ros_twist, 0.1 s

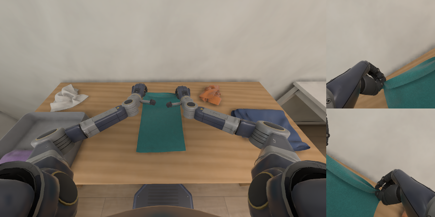R 648 -101 900, 59 10 -80, 81 -1 59, 0, tips 18 41 124, 25 56 126, 3 52 125, -13 47 121, -28 49 109. L 647 121 920, 59 -10 -80, -81 -1 -59, 0, tips 14 -49 121, 24 -55 126, 4 -56 126, -13 -48 121, -28 -51 109. Base. Head 0 52. Camera 110 0 1427, 62 0 -79, 0 -100 0

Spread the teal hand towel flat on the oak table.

right_twist: {linear: {x: 0.091, y: -0.002, z: -0.120}, angular: {x: -0.01, y: -0.13, z: 0.04}}
right_gripper: {position: 0.000}
right_thumb: {thumb_x: 0.000, thumb_y: 0.000, thumb_z: 0.000}
right_index: {index_x: 0.000, index_y: 0.000, index_z: 0.000}
right_middle: {middle_x: 0.000, middle_y: 0.000, middle_z: 0.000}
right_ring: {ring_x: 0.000, ring_y: 0.000, ring_z: 0.000}
right_little: {little_x: 0.000, little_y: 0.000, little_z: 0.000}
left_twist: {linear: {x: 0.095, y: -0.001, z: -0.121}, angular: {x: 0.00, y: -0.13, z: 0.01}}
left_gripper: {position: 0.000}
left_thumb: {thumb_x: 0.000, thumb_y: 0.000, thumb_z: 0.000}
left_index: {index_x: 0.000, index_y: 0.000, index_z: 0.000}
left_middle: {middle_x: 0.000, middle_y: 0.000, middle_z: 0.000}
left_ring: {ring_x: 0.000, ring_y: 0.000, ring_z: 0.000}
left_little: {little_x: 0.000, little_y: 0.000, little_z: 0.000}
cmd_vel: {linear: {x: 0.000, y: 0.000}, angular: {z: 0.00}}
head: {pan: 0.00, tilt: 0.00}
